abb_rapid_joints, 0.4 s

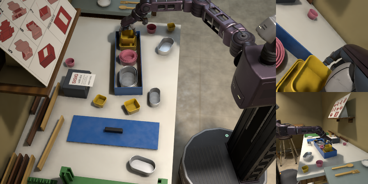R joints 82 77 -85 68 91 -50 -3, 519 -524 98, 0 0 -100, 99 -11 0, 48, tips 13 -3 105, 13 77 106, 5 37 53, -8 36 47, -18 35 43. Torso joints 592. Base. Camera 636 701 1196, -9 -60 -79, -99 14 0
MoveAbsJ [82.3,76.8,-85.3,68.3,90.9,-49.6,-3.1], vmax, fine, tool0;
g_MoveTo 47.8;
Set_thumb [12.5,-3.4,105.2];
Set_index [13.0,76.6,105.9];
Set_middle [5.0,37.4,52.9];
Set_ring [-8.1,35.7,46.8];
Set_little [-18.4,34.8,42.5];
Set_torso [591.6];
Set_base [0.0,0.0,0.0];

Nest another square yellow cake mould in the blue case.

MoveAbsJ [78.0,76.2,-86.0,67.0,91.9,-45.3,-3.5], vmax, fine, tool0;
g_MoveTo 32.6;
Set_thumb [11.5,14.7,107.2];
Set_index [13.9,57.1,105.8];
Set_middle [5.0,36.9,53.5];
Set_ring [-8.2,35.8,46.6];
Set_little [-18.1,34.8,42.5];
Set_base [-0.1,0.0,0.0];
